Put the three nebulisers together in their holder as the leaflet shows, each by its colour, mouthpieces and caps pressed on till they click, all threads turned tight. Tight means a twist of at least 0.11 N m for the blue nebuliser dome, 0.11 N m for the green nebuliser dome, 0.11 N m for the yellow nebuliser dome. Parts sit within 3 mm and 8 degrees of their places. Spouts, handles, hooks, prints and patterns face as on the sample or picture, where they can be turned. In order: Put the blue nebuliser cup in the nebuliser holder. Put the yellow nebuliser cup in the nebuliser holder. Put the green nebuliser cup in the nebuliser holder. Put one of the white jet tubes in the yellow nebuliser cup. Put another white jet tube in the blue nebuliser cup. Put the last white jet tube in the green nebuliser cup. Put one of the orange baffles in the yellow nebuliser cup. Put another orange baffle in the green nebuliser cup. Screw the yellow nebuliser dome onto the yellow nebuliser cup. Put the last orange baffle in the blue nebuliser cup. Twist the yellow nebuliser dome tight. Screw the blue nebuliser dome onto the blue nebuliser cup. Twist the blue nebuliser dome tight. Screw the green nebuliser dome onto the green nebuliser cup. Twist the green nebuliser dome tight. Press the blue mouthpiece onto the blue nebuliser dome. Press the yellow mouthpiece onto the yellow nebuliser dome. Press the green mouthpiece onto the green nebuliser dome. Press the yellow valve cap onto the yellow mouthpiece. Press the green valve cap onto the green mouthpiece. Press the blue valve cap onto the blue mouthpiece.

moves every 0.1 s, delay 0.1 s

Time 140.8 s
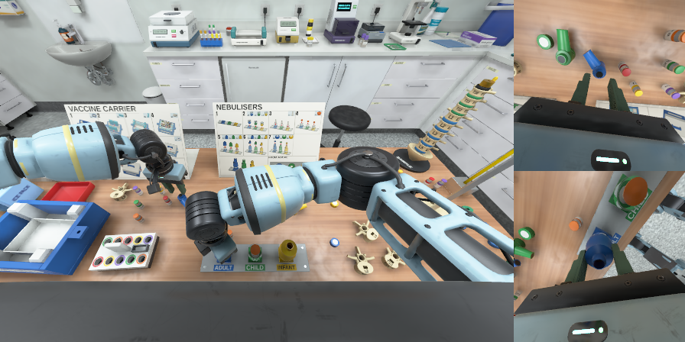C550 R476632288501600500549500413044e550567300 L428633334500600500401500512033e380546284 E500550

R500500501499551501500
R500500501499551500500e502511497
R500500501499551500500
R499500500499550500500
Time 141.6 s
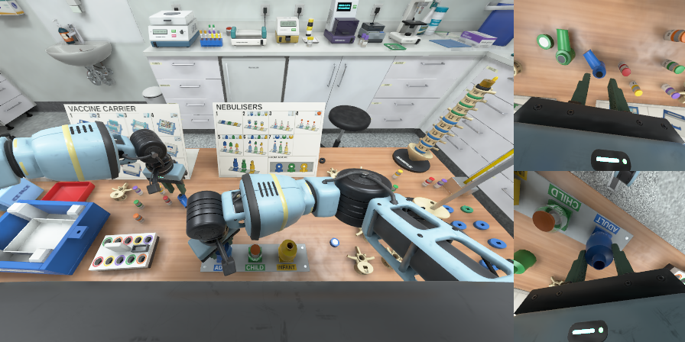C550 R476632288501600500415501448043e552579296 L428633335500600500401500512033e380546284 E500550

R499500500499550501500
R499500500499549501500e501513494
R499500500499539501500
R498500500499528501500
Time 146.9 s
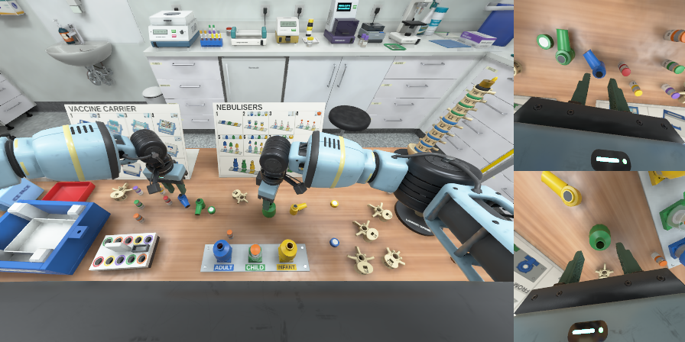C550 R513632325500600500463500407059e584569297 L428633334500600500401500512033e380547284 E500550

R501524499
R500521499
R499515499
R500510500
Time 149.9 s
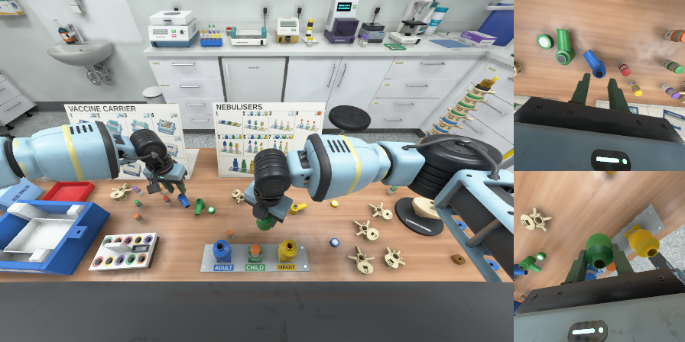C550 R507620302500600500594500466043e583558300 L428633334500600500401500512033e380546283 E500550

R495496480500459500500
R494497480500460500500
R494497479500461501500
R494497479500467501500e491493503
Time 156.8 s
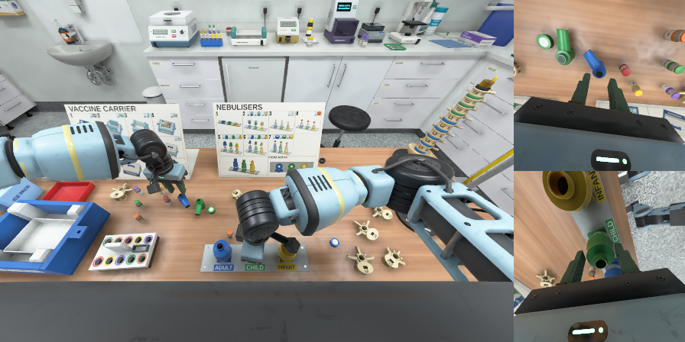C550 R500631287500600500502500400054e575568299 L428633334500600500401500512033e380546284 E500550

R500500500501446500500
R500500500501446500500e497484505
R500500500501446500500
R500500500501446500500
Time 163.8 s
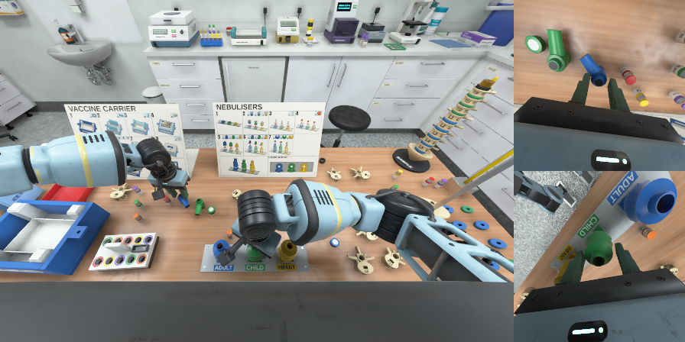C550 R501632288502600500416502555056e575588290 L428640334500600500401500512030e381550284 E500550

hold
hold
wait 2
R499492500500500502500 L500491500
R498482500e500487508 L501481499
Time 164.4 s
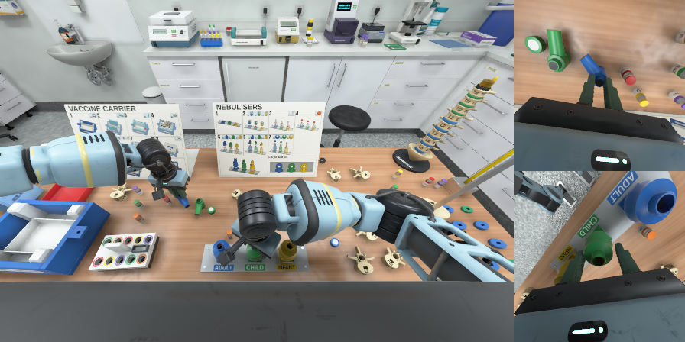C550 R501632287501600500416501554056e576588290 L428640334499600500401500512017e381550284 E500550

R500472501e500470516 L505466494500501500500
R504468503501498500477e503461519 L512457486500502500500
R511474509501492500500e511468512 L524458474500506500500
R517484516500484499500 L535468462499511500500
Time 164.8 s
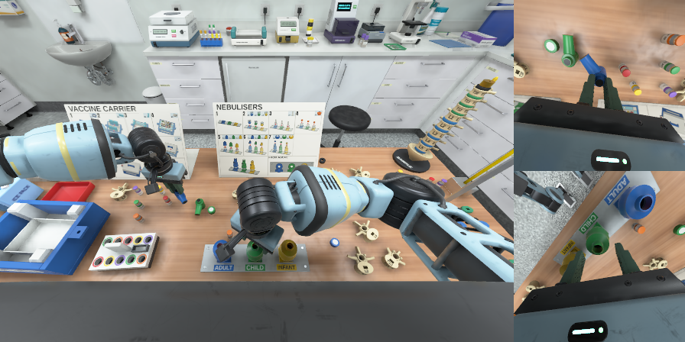C550 R502620289500600501415499552049e578574297 L431625330500600501401500514017e378542282 E500550

R520492521500474499500 L541476457499516500500
R521499521500466500500 L542482456499520500500e509489508
R521504522501461500500 L543483455499522500500e515488513
R521506522501460500500 L543483454499522500500e520488516
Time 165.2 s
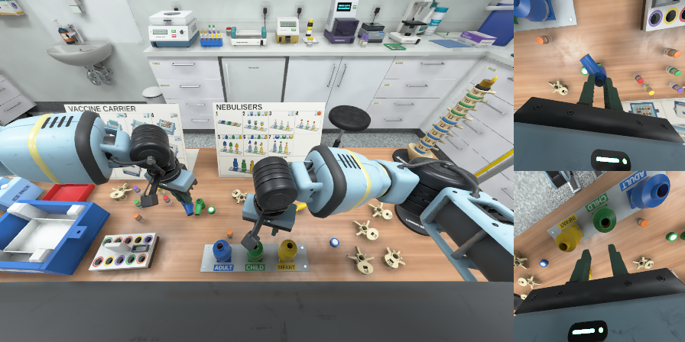C550 R510617297500600500401500513033e587569296 L449614312500600501408500539017e382537285 E500550

R521507521501459500500 L543484454499522500500e526490519
R520506522501458500500 L542485456500520500500e531490521
R520507521501459500500 L535491463500516500500e533494520
R521508521501459500500 L527495471499511500500e528496516
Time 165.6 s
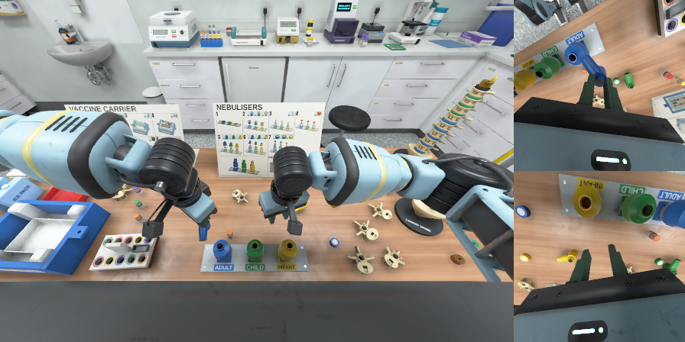C550 R520620307500600500415500447033e596565294 L469607290500600501426499567017e395532293 E500550

R520507521501459500500 L516500482499506500500
R520507522501459500500 L509502491
R519511520501459499500 L503504496
R519512520502460500500 L501503499
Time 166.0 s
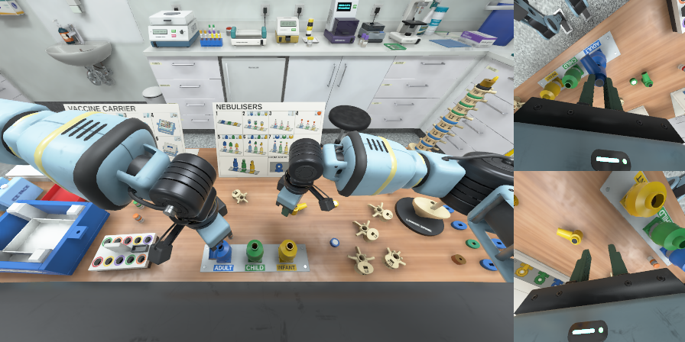C550 R529623315500600499454499411033e601562292 L474607285500600500430500571017e401533296 E500550

R518514519501467500500e508496496
R516516516501475500500
R510514511501485500500
R505512505500493499500
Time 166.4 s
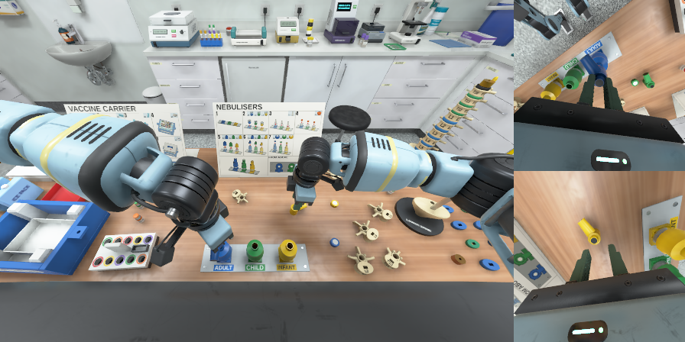C550 R536629323500600500497500400033e604563290 L474608285500600500430500571017e401533296 E500550

R502507502 L500500500
R500504500
R500502500
hold
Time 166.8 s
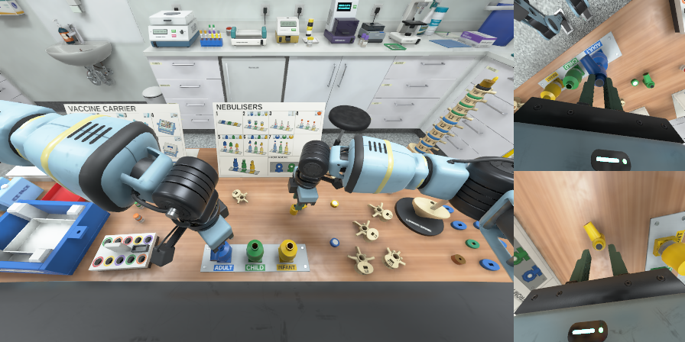C550 R537632324500600500501500400033e604563290 L474608285500600500430500571017e401533296 E500550

hold
L501507500500502500500
R500500500 L501514499500503500500
L501516500
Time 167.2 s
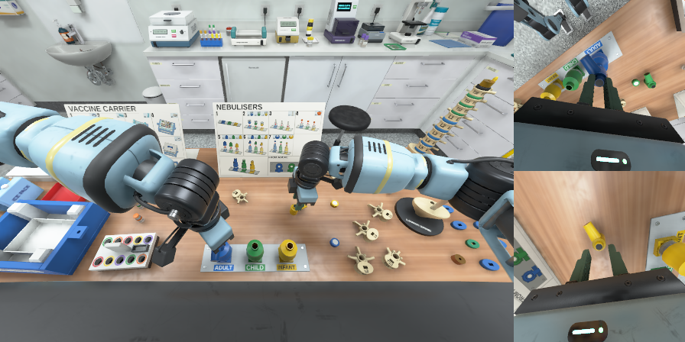C550 R537632324500600500501500400033e604563290 L474611285500600500431500573017e402535297 E500550

L500515500
L500513500
L500512500
L500512500
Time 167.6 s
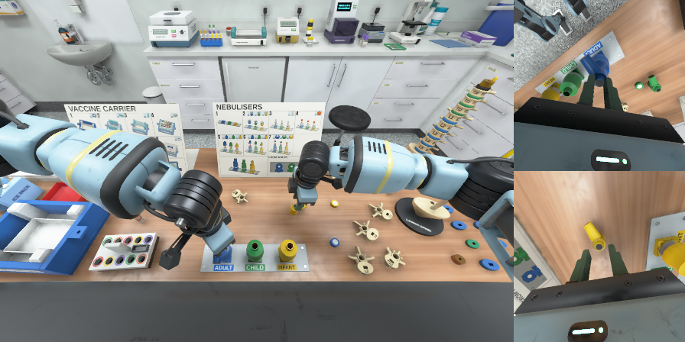C550 R537632324500600500501500400033e604563291 L474616285500600500432500573017e402539298 E500550

L500513500
L500514500
L499514500
L499514499
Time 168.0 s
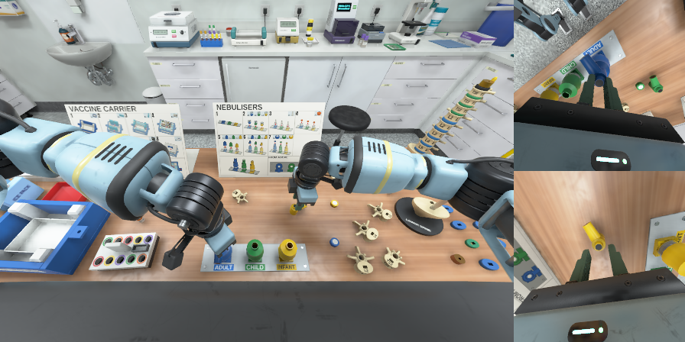C550 R537632324500600500501500400033e604564291 L474617286500600501432499573017e402540298 E500550

hold
L499511500
L499507500
L499504499
L499501499
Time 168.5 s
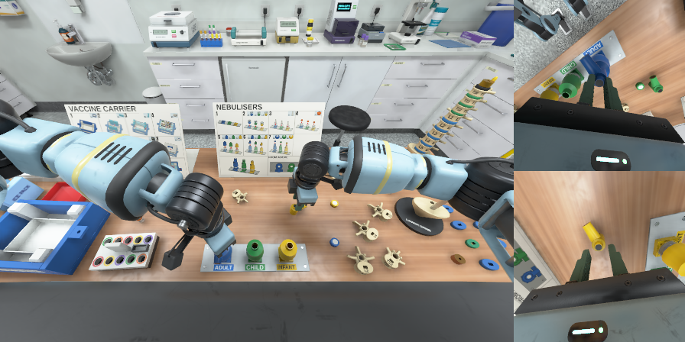C550 R537632324500600500501500400033e604564290 L474617285500600500432500573017e402539298 E500550

hold
hold
L500500500500500500500
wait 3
R499507501 L500500500500500500513
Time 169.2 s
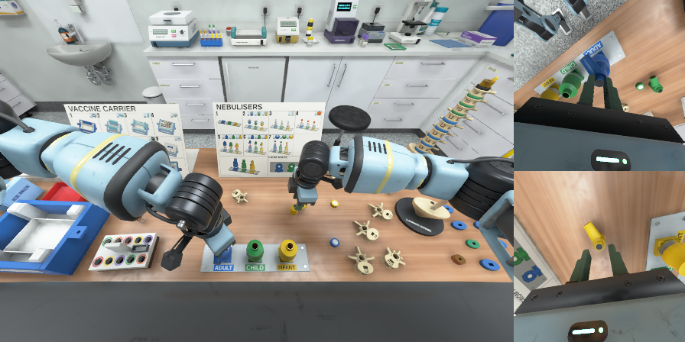C550 R537632324500600500501500400033e604563290 L474617285500600500432500573017e402540298 E500550

R498514501
R499515501
R499512501
R500509500
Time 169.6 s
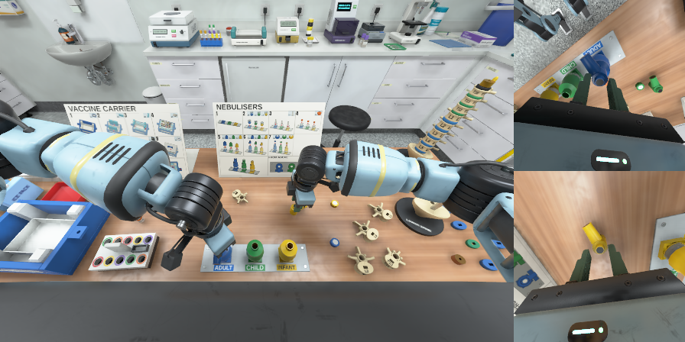C550 R536638324500600500501500400033e602566290 L474617285500600500432500573030e402539298 E500550

R500507500
hold
hold
R500500500500500501476
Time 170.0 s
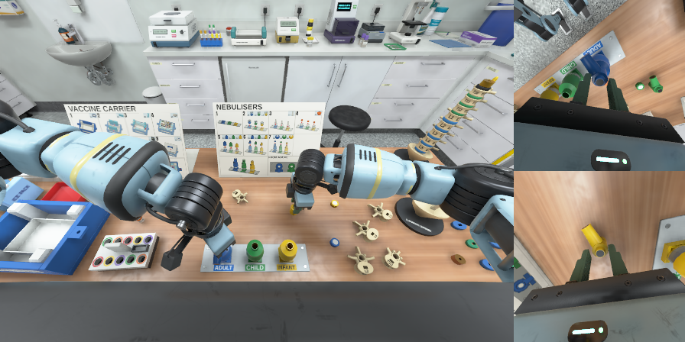C550 R536639324500600500501500400033e602567290 L474617285500600500432500573030e402539298 E500550

hold
hold
hold
hold
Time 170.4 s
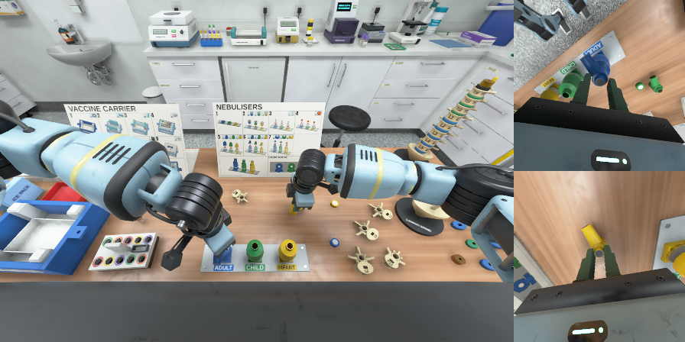C550 R536639324500600500501500400017e602567290 L474617285500600500432500573030e402539298 E500550

hold
R500492500 L500492500
R500483499 L498483502
R500473498 L491479512500496500500
R499468496500501499500 L484483524499489500500
R497469493500508499500 L479494532499478500500
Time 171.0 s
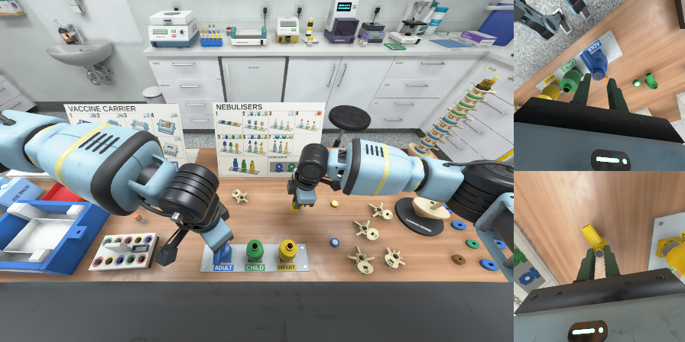C550 R536631324500600500501500400017e604563290 L472610289500600500428500570030e396535295 E500550

R496474488499516500500e504488501 L477506535500468500503
R496478484499526500500e504491500 L477514536500462500500
R495480481499535500500e503494500 L477515536501458500500
R493482479499539500500 L477516535501456500500
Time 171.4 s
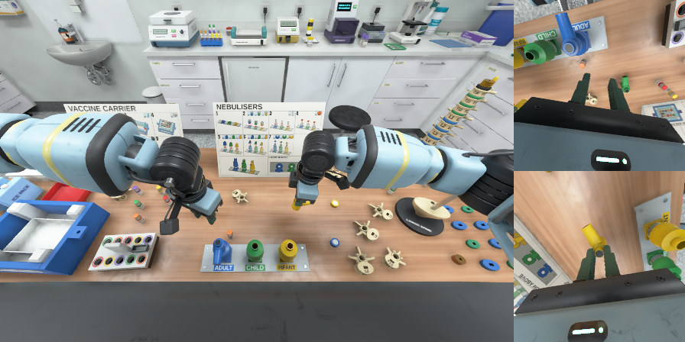C550 R534619318500600500470500404017e605559290 L462613304500600500404500527033e389538290 E500550

R493484478499541500500 L478517534500456500500e492508495
R493485477499542500500 L478518535500456500500e496507497
R493487476499542500500 L479520533500458500500
R492487475499542501500 L481524530500462500500
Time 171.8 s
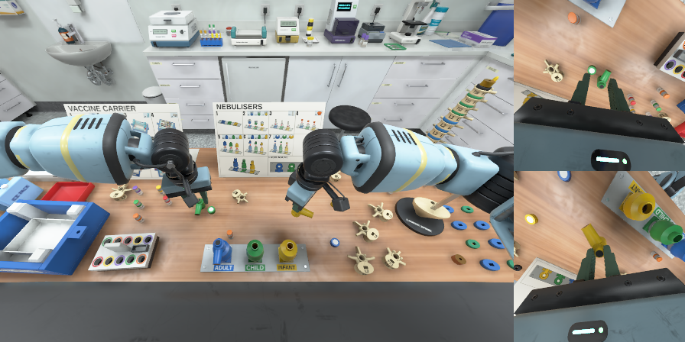C550 R531612308500600501421501439017e605558291 L452621319500600499408500462033e386543288 E500550

R492487475499542501500 L484526525501469500500
R492488475499542500500e494499504 L490521516501481500500
R492490475498540500500e493498505 L496515507501492500500
R492492475499534500500 L499509502500497500500
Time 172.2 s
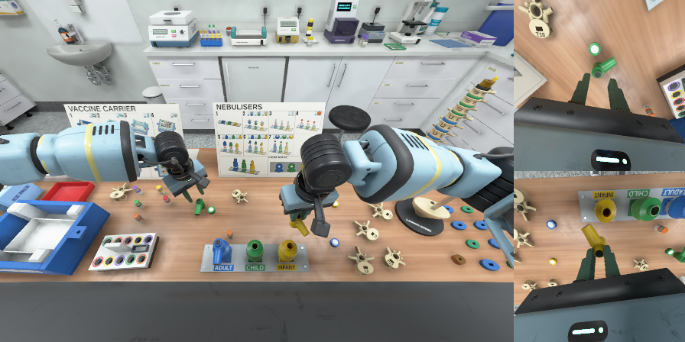C550 R527607296500600500400500504017e603558292 L446631328500600500429500429033e387548289 E500550

R493495476499526500500 L500505501
R495500482499515500500
R496505488499507500500
R498505495
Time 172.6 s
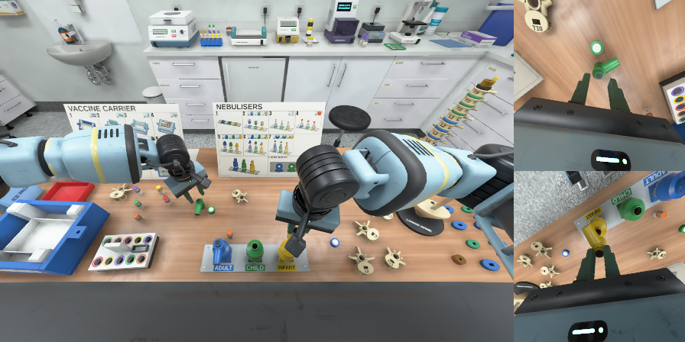C550 R524606288500600500404500529017e600560293 L446632328500600500430500428033e387549289 E500550

R500504498
hold
R500501500
hold
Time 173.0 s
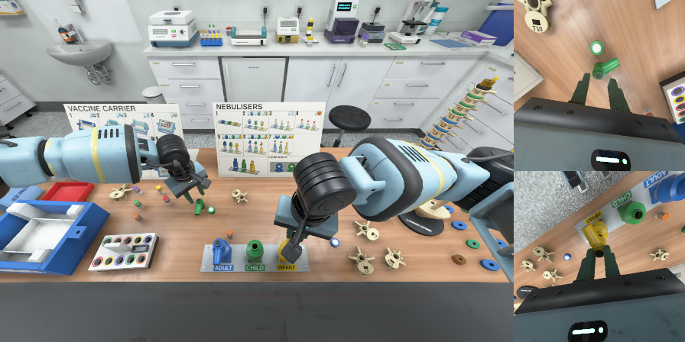C550 R524607288500600500405500530017e600561293 L446632328500600500430500429033e387549289 E500550

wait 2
R500506499500499500500
R500513498500497500500
R500515498501497500500
R500515499
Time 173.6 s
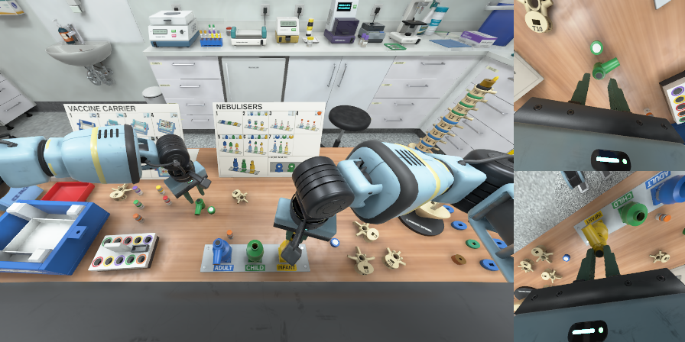C550 R524612287500600500404500527017e600563292 L446632328500600500430500429033e387549289 E500550

R500514499500499501500
R500512500
R500512500
R500513500 L500501500
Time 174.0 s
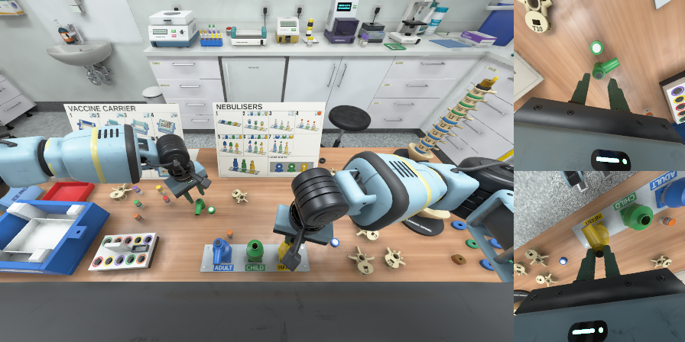C550 R524615287499600500403499526017e601566292 L446632328500600500430500428033e387549289 E500550

R500515501
R500517501
R500516501
R500518501
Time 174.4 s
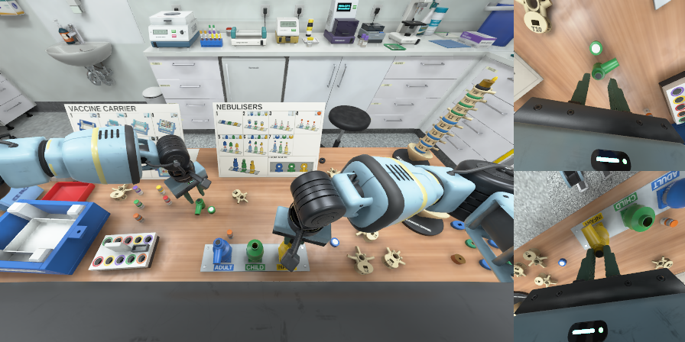C550 R524617287500600500403500526017e600567292 L446633328500600500430500429033e387549289 E500550

hold
hold
R501515501
R501511501
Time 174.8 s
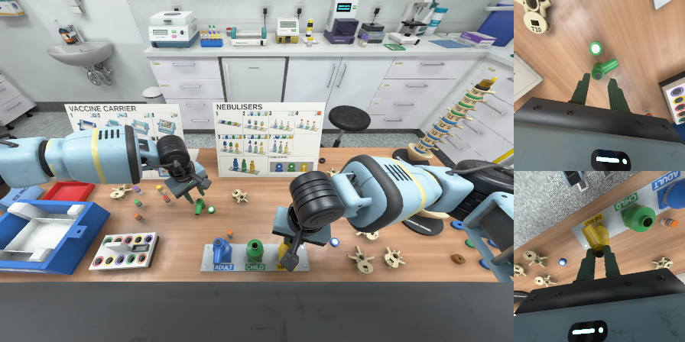C550 R524617287500600500403500526017e600567292 L446633328500600500430500429033e387549289 E500550

R501508501
R501505501
hold
R500505501
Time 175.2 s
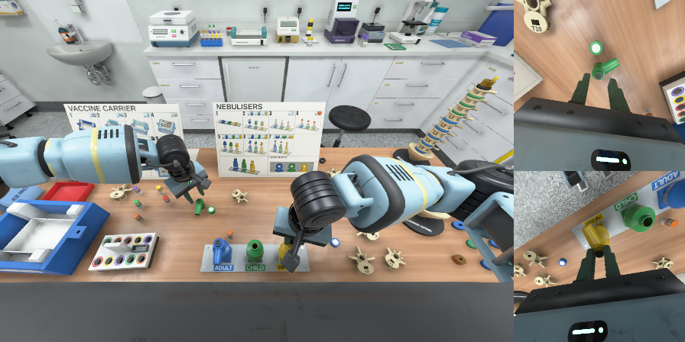C550 R524617287500600500403500526017e600567291 L446632328500600500430500429033e387549289 E500550

hold
hold
R500500501500500500500
hold
hold
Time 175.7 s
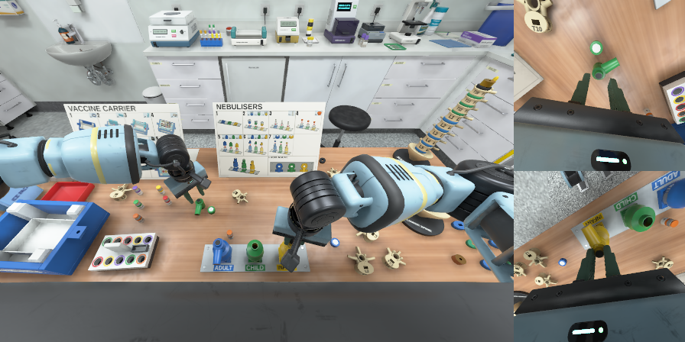C550 R524617287500600500403500525017e600567291 L446632328500600500430500429033e387549289 E500550

hold
R500500500500500500513 L499507501
L499514502
L499516501
L500513501
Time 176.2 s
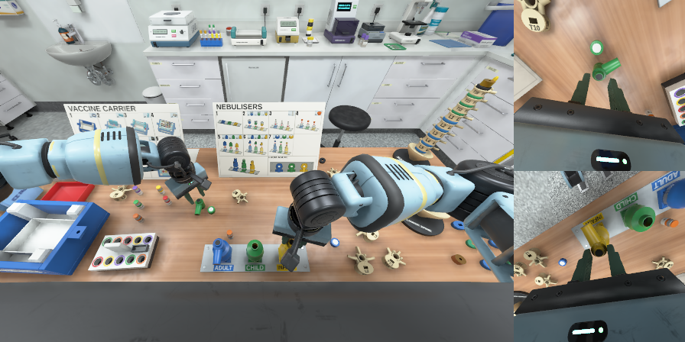C550 R524617287500600499403500525030e600567291 L446636329500600500430500429033e388551289 E500550

L500510500
L500508500
hold
hold
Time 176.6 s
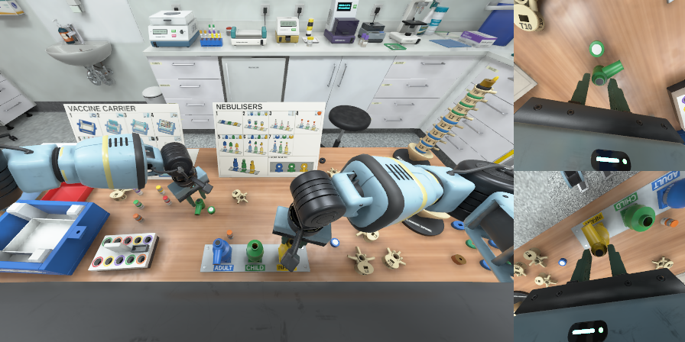C550 R524617287500600500403500525030e600567291 L446640329500600500430500429033e389553289 E500550

L500500500500500500475
hold
hold
hold
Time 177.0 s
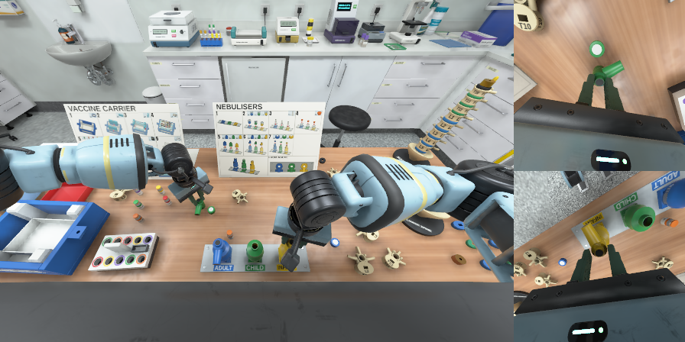C550 R524617287500600500403500525030e600567291 L446640329500600500430500429017e389553289 E500550

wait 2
R500494500 L500492500
R503487502 L500482499
R513479511501500500500 L501465499
R526477521501499500500 L505453495
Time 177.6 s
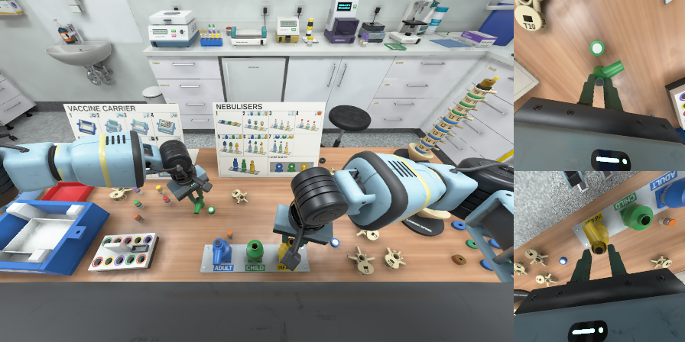C550 R525613288500600500403500525030e603563291 L446634329500600500430500429017e387549289 E500550

R538492530500497500500 L517451486e499474500
R545511537500495499511 L530458474
R548521540500494499500 L540468466
R547524540501492500500 L545476463
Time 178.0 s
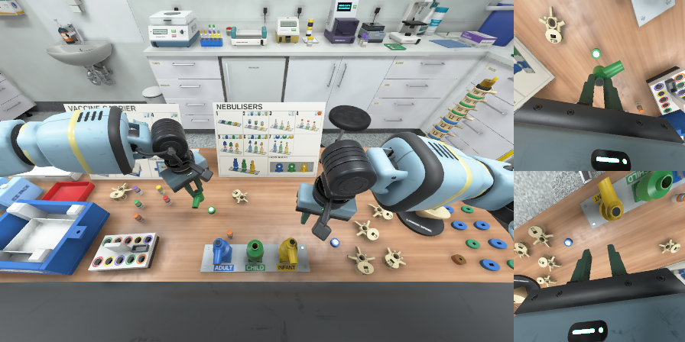C550 R545613303500600500402500519041e618560281 L457613319500600500430501428017e389540290 E500550

R547525539501492500500 L546480462
R547525538501492499500e516498483 L546482462500500501500e534487518
R546527539501491499500 L547482461e538485518
R544529537501492500500 L547483460e543488517
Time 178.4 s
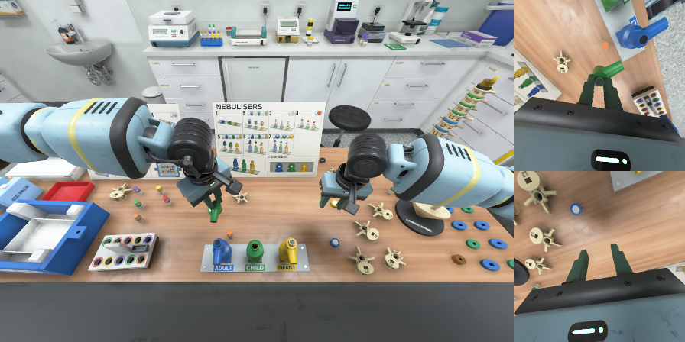C550 R563622318500600500400500509041e625560273 L475606304499600501430500428017e403534298 E500550

R534531528500493500500 L547488461e546493516
R523530519500495500500 L545495462e550495513
R511521510501497500500 L533506472
R503513504 L519515484
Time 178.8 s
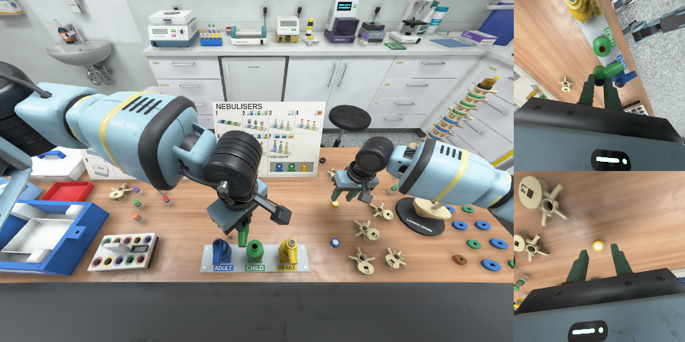C550 R577635328500600500400500500041e625563272 L494601288499600501430500429017e423532303 E500550

R499508500 L507517493
R499503501 L502511499
L500506500
L500503500
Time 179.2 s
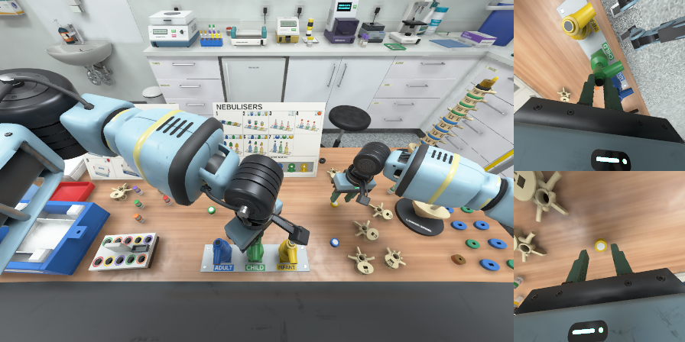C550 R577638329500600500400500499041e625565272 L498608285500600500430500428017e426536304 E500550

hold
hold
hold
L499508501500499500500
L499515501500498500500
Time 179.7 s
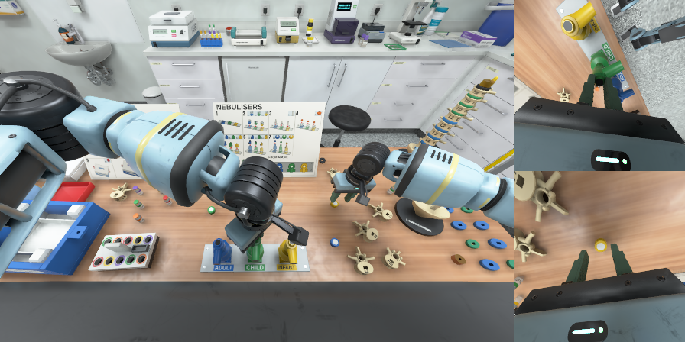C550 R577638329500600500400500499041e625564272 L498608286500600500430500428017e426537304 E500550

L499516501
L500514500
L500514500
L500512500
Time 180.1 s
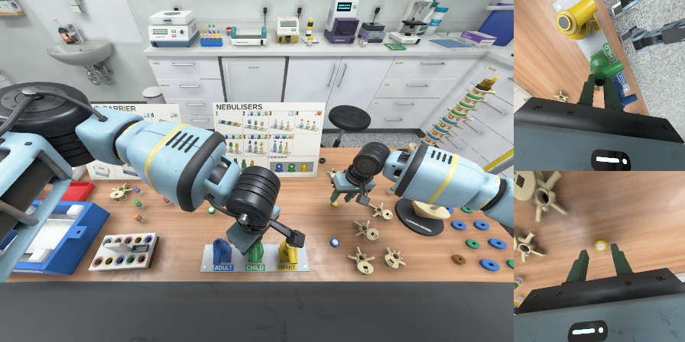C550 R577638329500600500400500499041e625564272 L498615286500600500431500427017e426540304 E500550

R500501500 L500512500
L499514501
L499516501
L499517501
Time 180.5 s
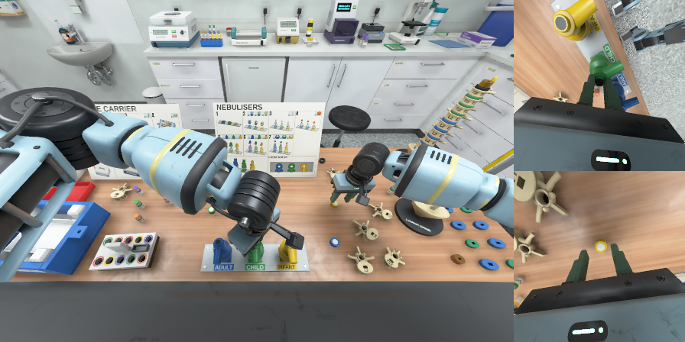C550 R577638329500600500400500499041e625565272 L498617286500600500431500427017e427542305 E500550

hold
hold
L498511501
L498507501
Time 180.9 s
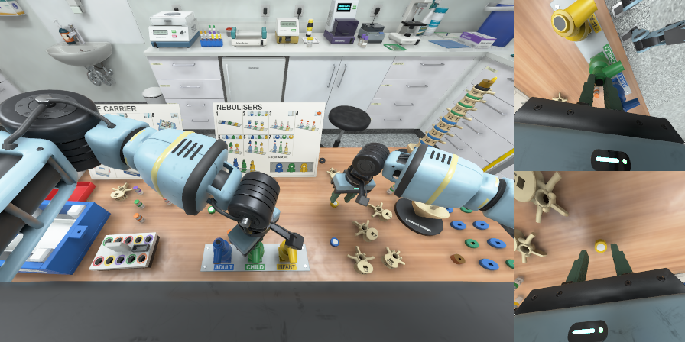C550 R577638329500600500400500499041e625565272 L498617286500600500431500427017e427542305 E500550

L499504500
L499501500
hold
hold
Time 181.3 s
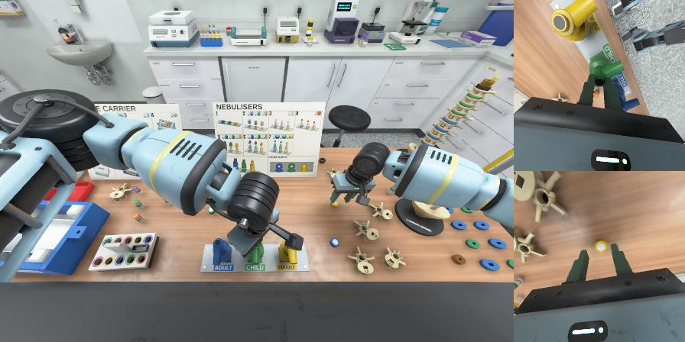C550 R577638329500600500400500499041e625565272 L498617286500600500431500427017e426542304 E500550

L500500500500500500500
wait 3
R499507502 L500500500500500500513
R498513505
R498516504
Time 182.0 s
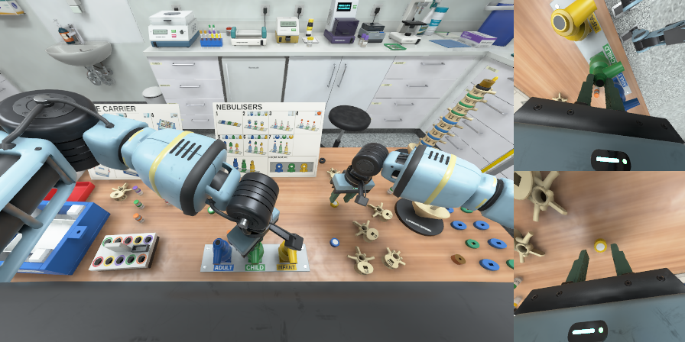C550 R577641330500600500400500499041e624566273 L498617286500600500431500427030e426542304 E500550

R498516502
R500514500
R500511500
R500508501
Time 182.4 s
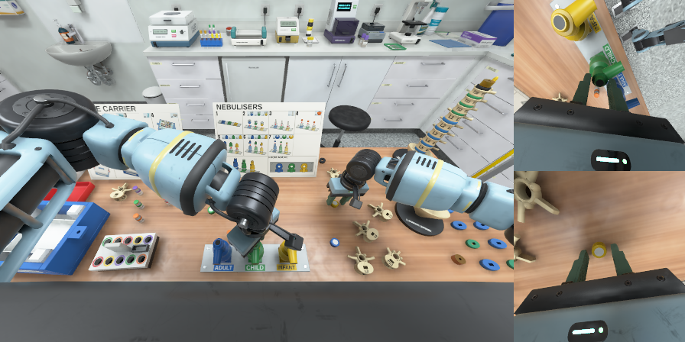C550 R577646331500600500400500499041e622569273 L498617286500600500431500427030e426542304 E500550

R500506500
hold
hold
R500500500500500500473
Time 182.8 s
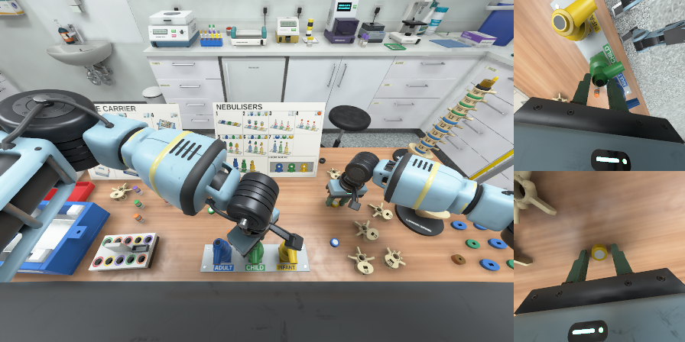C550 R577648330500600500400500499041e622569273 L498617286500600500431500427030e426542304 E500550

hold
hold
hold
hold
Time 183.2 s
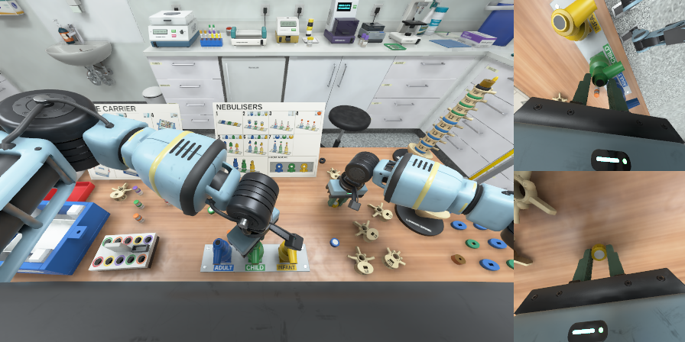C550 R577648331500600500400500499026e622569273 L498617286500600500431500427030e426542304 E500550

hold
R500491500 L498493501
R499480499 L495487505
R495463496 L482488517
R488452490 L468496529500501500500
R474452478e505481502 L460508537500503500500
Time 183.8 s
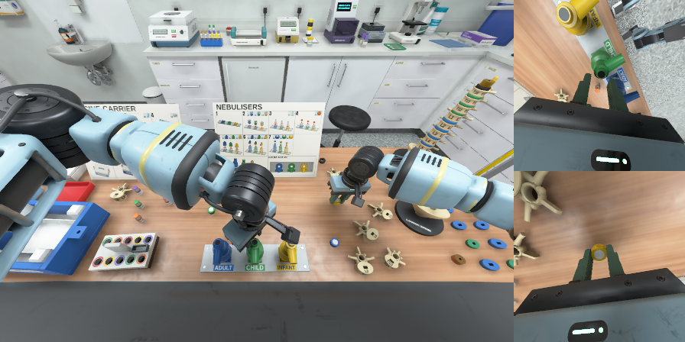C550 R574633329500600501400500499026e624564273 L490613293500600500431501428030e416539303 E500550

R463462467 L458519538500505500511
R457470461 L458524539500505500500
R454473460 L458525540500505500500e470508487
R453476459 L459528538500505500500
